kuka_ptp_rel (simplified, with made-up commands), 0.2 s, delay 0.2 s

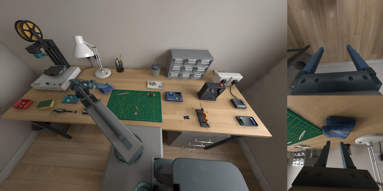R joints 39 59 59 -49 -82 91, 363 -658 73, -37 -66 -65, 82 -56 10, 32. L joints 0 163 181 0 -90 0, 794 170 -10, 0 0 -100, 0 100 0, 80. Torso joints 519. Camera -33 -76 684, 4 -63 -78, -100 -7 0

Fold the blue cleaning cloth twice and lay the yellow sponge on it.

R: PTP_REL {A1 -0.05, A2 2.5, A3 2.5, A4 -0.03, A5 -0.90, A6 -0.41}
